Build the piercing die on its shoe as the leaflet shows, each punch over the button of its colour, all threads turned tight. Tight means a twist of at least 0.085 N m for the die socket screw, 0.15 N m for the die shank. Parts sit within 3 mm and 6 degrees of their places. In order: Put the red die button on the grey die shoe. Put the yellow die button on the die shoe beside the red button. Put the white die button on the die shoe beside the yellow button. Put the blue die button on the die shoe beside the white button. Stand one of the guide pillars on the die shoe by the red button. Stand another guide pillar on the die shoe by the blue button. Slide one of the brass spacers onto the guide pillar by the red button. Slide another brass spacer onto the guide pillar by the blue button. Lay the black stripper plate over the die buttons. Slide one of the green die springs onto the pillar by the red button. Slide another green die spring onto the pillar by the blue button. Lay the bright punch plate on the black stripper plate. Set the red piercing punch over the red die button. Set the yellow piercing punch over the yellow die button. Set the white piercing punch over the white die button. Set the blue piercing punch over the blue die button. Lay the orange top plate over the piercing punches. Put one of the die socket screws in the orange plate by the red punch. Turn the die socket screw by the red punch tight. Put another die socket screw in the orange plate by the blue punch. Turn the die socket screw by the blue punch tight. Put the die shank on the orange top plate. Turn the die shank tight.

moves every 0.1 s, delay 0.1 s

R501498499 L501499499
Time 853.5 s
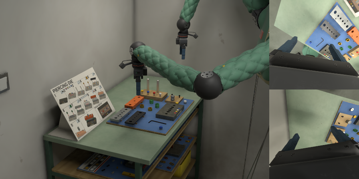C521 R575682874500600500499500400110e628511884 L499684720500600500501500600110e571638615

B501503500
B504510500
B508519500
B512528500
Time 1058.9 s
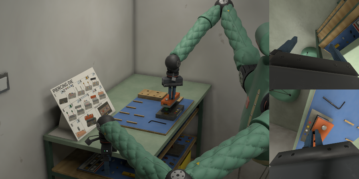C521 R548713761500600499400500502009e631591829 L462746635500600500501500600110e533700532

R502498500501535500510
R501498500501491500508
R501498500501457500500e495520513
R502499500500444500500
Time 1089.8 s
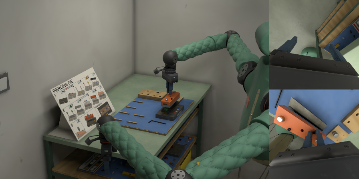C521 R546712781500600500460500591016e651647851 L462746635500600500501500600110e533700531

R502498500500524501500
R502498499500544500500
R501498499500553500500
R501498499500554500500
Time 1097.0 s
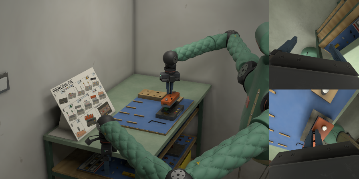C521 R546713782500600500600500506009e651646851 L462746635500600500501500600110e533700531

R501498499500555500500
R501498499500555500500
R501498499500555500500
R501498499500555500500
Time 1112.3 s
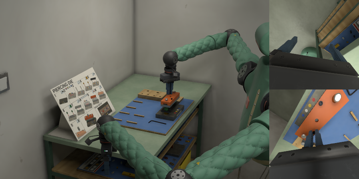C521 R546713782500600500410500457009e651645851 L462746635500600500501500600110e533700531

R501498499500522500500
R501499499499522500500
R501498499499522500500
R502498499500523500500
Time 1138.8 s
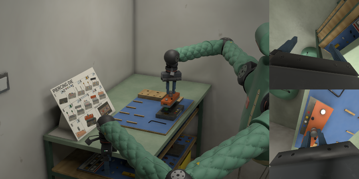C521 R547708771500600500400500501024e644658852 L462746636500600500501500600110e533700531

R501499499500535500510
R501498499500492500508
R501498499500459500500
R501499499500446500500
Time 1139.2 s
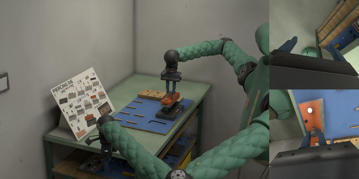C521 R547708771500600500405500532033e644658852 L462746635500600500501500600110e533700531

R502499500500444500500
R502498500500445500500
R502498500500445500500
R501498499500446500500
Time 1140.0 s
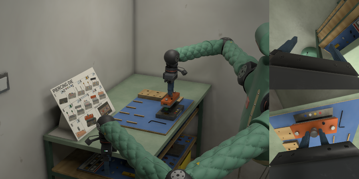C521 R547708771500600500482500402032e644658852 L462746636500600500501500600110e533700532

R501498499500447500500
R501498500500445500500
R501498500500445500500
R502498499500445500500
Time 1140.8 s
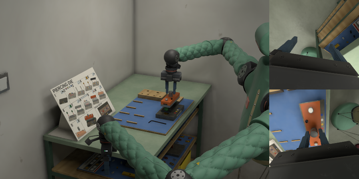C521 R547708771500600500599500486032e645657852 L462746636500600500501500600110e533700532

R501498499501446500500
R501499500500447500500
R502499500500446500500
R502498499500446500500
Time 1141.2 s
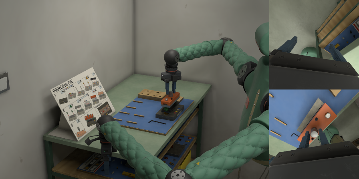C521 R547708771500600500580500561032e644658852 L462746636500600500501500600110e533700532

R502498499500445500500
R501499500500445500500
R501499500500445500500
R501498499500446500500
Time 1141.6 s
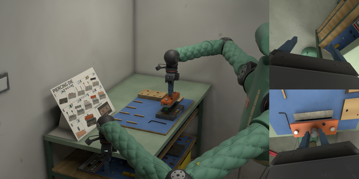C521 R547708771500600500510500599032e644658852 L462746635500600500501500600110e533700531

R502498499500448500500
R502498499500463500500
hold
hold
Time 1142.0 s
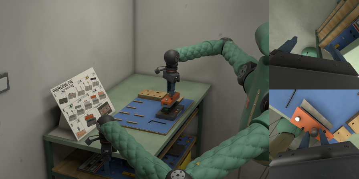C521 R547708771500600500451500587032e644659852 L462746635500600500501500600110e533700531

R501499500500500500500
hold
hold
R502498499500522501469
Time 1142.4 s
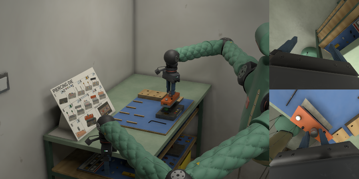C521 R547708771500600500450500587032e644659852 L462746635500600500501500600110e533700531

R502498499500545501500
R502498500500555500500
R501498500500554500500
R501498499500555500500
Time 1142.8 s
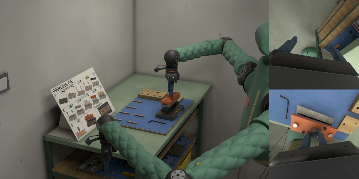C521 R547708771500600500499500600024e644658852 L462746635500600500501500600110e533700531

R502498499500555500500
R502498499500555500500
R502498499500554500500
R502498499500555500500
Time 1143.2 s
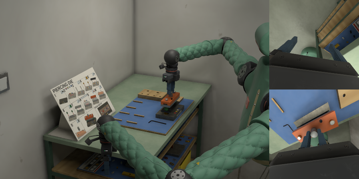C521 R547708771500600500579500562024e644657852 L462746636500600500501500600110e533700531

R502498499500555500500
R501498499500554500500
R501498499500554500500
R501498499500554500500
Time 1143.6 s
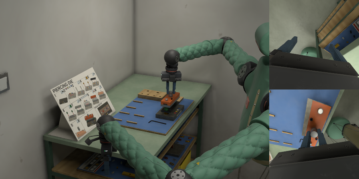C521 R547708771500600500599500486024e644658852 L462746636500600500501500600110e533700531

R502498499500555500500
R502498499500555500500
R501498499500554500500
R501498499500555500500
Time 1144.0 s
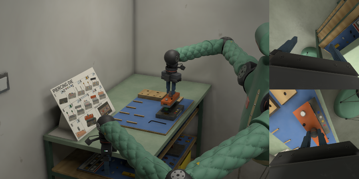C521 R547709771500600500567500426024e644657852 L462746635500600500501500600110e533700531

R501498499500555500500
R501498499500555500500
R501498499500555500500
R501498499500555501500
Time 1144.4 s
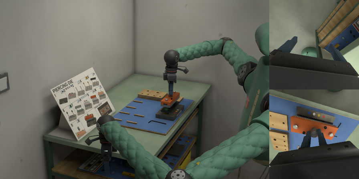C521 R547709771500600500483500402024e644658852 L462746635500600500501500600110e533700531

R501498500500555501500
R501498500500554500500
R501498500500555500500
R501498499500554501500
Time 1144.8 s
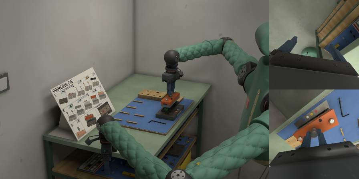C521 R547709771500600500416500445024e644658852 L462746635500600500501500600110e533700531

R502498499500554501500
R501498500500554500500
R501498500500555500500
R502498500500534500510
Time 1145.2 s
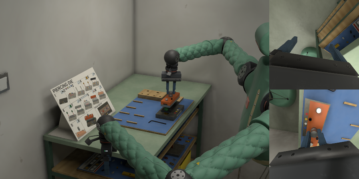C521 R547709771501600500402501522024e644658852 L462746635500600500501500600110e533700531

R502498500500492501507
R502498500500459500500
R502498499501446500500
R501499499500445500500
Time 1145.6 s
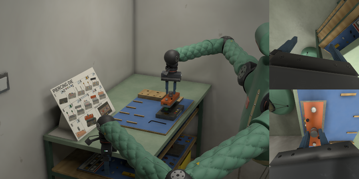C521 R547709771500600500400500503031e644658852 L462746635500600500501500600110e533700531

R501499500500446500500
R502499500500445500500
R502498499500445500500
R501498499500446500500
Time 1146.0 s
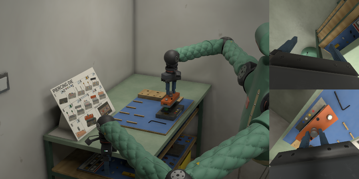C521 R547709771500600500429500430031e644657852 L462746636500600500501500600110e533700531

R501498500500446500500
R502499500500446500500
R502498500500445500500
R502498499500445500500
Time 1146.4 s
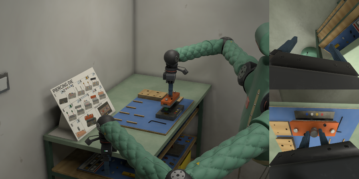C521 R547709771500600500501500400031e644657852 L462746636500600500501500600110e533700531

R501498499500446501500
R501499500500445501500
R502499500501445500500
R502498499501445500500
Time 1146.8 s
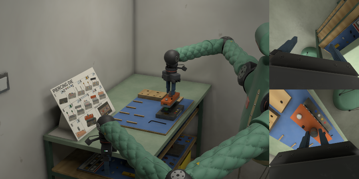C521 R547709771500600500573500432031e644657852 L462746635500600500501500600110e533700531

R501498499500446500500
R501498500500445500500
R502499500500446500500
R502499500500446500500
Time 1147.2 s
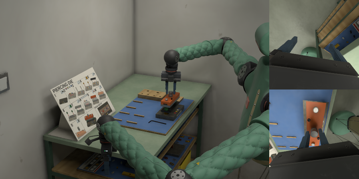C521 R547709771500600500600500496031e644658852 L462746636500600500501500600110e533700532

R502498499500445500500
R501498499500446500500
R501498500500445501500
R501499500500445501500
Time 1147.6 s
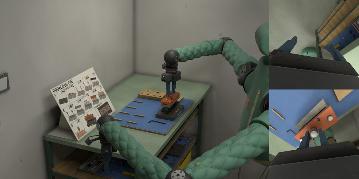C521 R547709771500600500566500575031e644657852 L462746635500600500501500600110e533700531

R502498499500445500500
R502498499500446500500
R501498500500445500500
R502499500500446500500
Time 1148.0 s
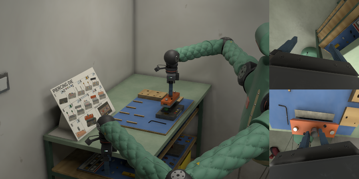C521 R547709771500600500492500600031e644658852 L462746636500600500501500600110e533700532

R502499500500463500500
R502498499500484501500
R501498499
hold
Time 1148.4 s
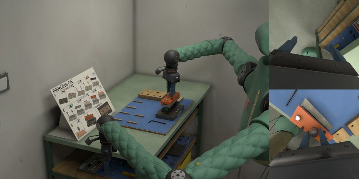C521 R547709771500600500450500586031e644657852 L462746636500600500501500600110e533700531

R501499500500502500469
R502499500500518500500
R502498500500537500500
R502498499500548500500
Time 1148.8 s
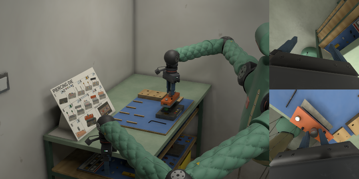C521 R547709771500600500466500594024e645656852 L462746636500600500501500600110e533700531

R501498499500551500500
R501498499500552500500
R501498499500552500500
R501498500500552500500
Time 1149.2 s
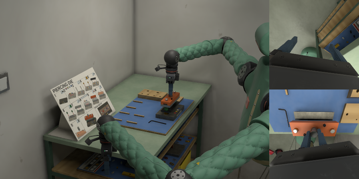C521 R547709771500600500539500592024e644657852 L462746636500600500501500600110e533700531

R502498500500552500500
R502498500500551500500
R501498500500551500500
R501498500500552500500
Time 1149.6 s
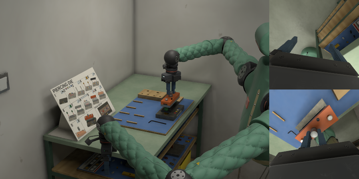C521 R547709771500600500587500549024e644657852 L462746635500600500501500600110e533700531

R502498500500552500500
R502498500500552500500
R502498500500552500500
R502498500500551500500
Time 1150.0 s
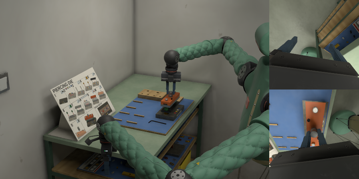C521 R547709771500600500594500465024e644656852 L462746635500600500501500600110e533700531

R502498500500550500500
R502498500500545500500
R502498500500539500500
R502498499500534500500
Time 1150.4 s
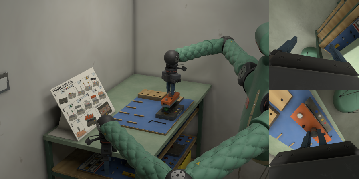C521 R547709771500600500550500413024e645656852 L462746635500600500501500600110e533700531

R502498499500534500500
R502498500500534500500
R502498499500491500500
hold
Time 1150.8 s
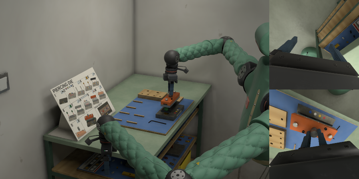C521 R547709771500600500509500400024e644656852 L462746636500600500501500600110e533700531

hold
hold
hold
R501499499500504500500
